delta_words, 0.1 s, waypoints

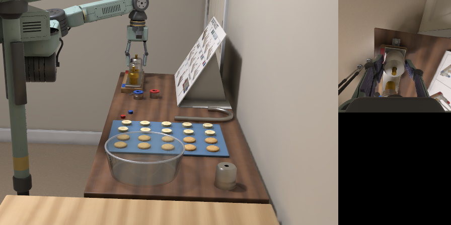R -113 490 2040, 0 100 0, 99 0 14, 55. Base. Camera 558, 2 33 94, 100 -5 0

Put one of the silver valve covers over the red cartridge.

R right 0 open 7 B500500500
